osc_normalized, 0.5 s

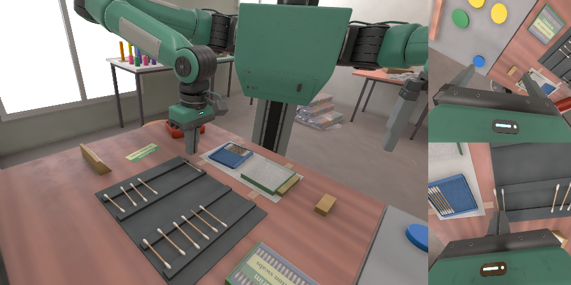R 493 -154 51, -1 -3 -100, 94 -34 1, 4. L 598 258 212, 0 0 -100, 0 -100 0, 110. Camera 946 56 351, -83 -28 -49, -35 94 6

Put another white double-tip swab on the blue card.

[-0.539, 0.325, -0.075, -0.025, 0.007, 0.091, 0.88, 0.000, 0.000, 0.000, 0.000, 0.000, 0.000, -1.00]
